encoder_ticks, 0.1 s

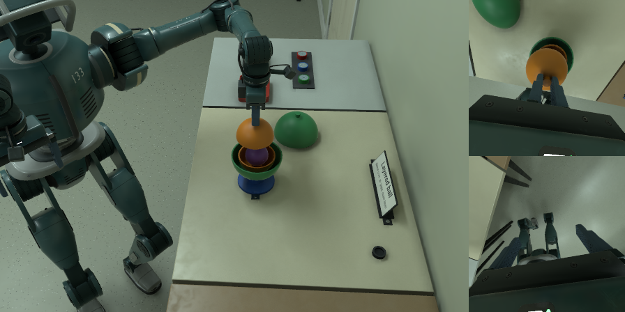R joints 135 46 -98 118 -50 97 -107, 315 -160 338, 0 0 -100, 0 -100 0, 110. L joints 122 74 -107 105 -79 101 -104, 406 389 234, 0 1 -100, 72 -70 0, 16. Torso joints 357. Base. Camera 1092 -273 1039, -54 46 -70, 66 75 -2
3589,2571,938,3395,1475,3156,831,110,3434,2887,826,3238,1155,3194,869,16,357,0,0,2048

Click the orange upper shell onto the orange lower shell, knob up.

3589,2571,939,3396,1476,3156,831,110,3387,2876,813,3236,1130,3136,870,0,358,0,0,2048
